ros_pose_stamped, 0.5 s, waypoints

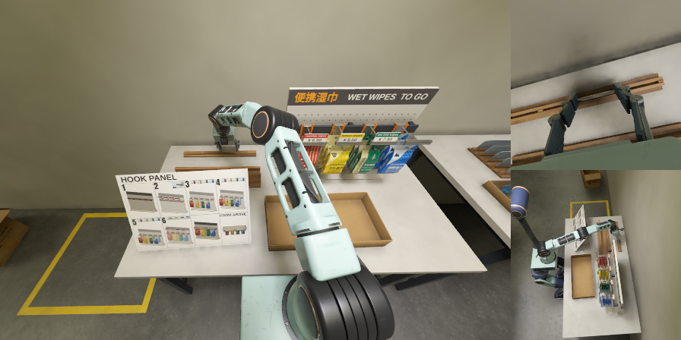R 747 266 51, 38 0 -92, 0 -100 -1, 80. Base. Camera -2 134 714, 66 -1 -75, -2 -100 0
pose: {position: {x: 0.7467, y: 0.2655, z: 0.0514}, orientation: {x: -0.981, y: 0.002, z: -0.194, w: 0.002}}
gripper: {position: 0.0796}
base: {forward: 0.0000, left: 0.0000, turn_left: 0.000}

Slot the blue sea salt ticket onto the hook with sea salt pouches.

pose: {position: {x: 0.7486, y: 0.2646, z: 0.0704}, orientation: {x: -0.981, y: 0.006, z: -0.195, w: 0.001}}
gripper: {position: 0.0753}
base: {forward: 0.0000, left: 0.0002, turn_left: 0.000}
